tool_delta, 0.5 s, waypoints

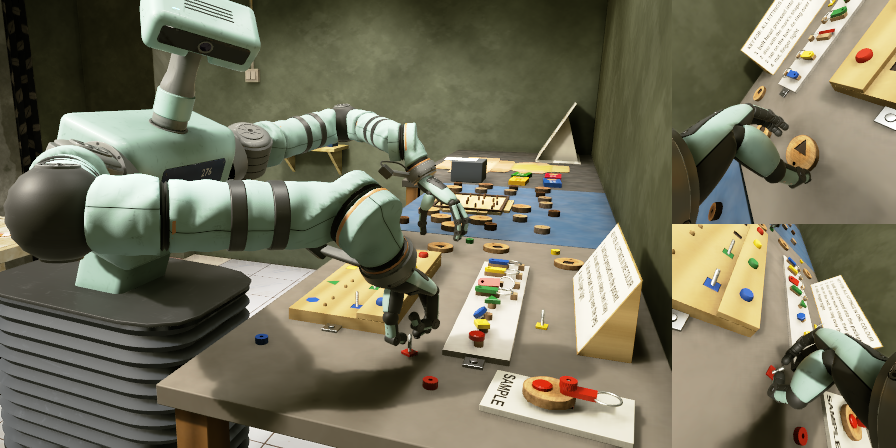R 93 302 648, 0 100 0, 79 0 61, 6, tips 14 26 90, 15 53 91, 5 36 62. L 214 281 1124, 0 100 0, -85 0 53, 60, tips 13 -3 104, 20 -76 105, 5 -76 105. Base. Camera 1118, 0 23 97, 100 -1 0

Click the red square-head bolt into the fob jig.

R500500510500500500496t500504500i500495500m500500500 L500500500500500500501t500500500i500500500m500500500 B500500500
